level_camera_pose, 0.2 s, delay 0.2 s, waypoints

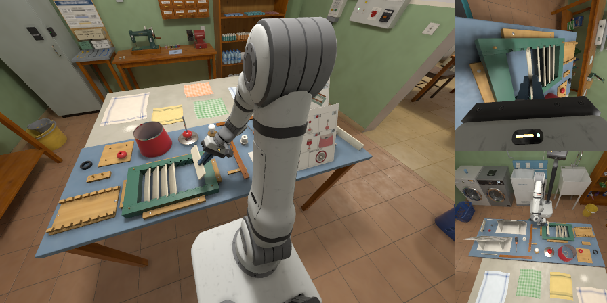R -112 524 397, -65 71 -27, -68 -70 -21, 6. Base. Camera 656, 0 75 66, 100 0 0
R472631349435571473432430479006 B500500500

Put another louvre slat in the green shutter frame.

R462641347434570473433429479000
